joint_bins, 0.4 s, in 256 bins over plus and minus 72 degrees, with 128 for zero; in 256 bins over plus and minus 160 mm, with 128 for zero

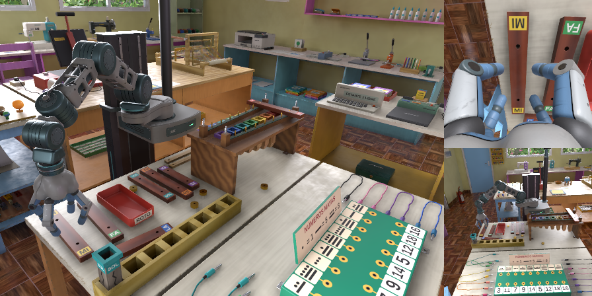R joints 70 -8 49 78 0 54 -104, 332 -575 60, 0 1 -100, 75 66 0, 76, tips 0 -47 157, 47 0 157, 0 48 157, -47 0 157. Torso joints 569. Base. Camera 1100 -846 642, -56 71 -44, 77 63 5

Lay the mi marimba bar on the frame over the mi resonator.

128 128 129 127 128 128 128 120 128 128 128 128 128 128 128 128 128 128 128 128 128 128 128 128
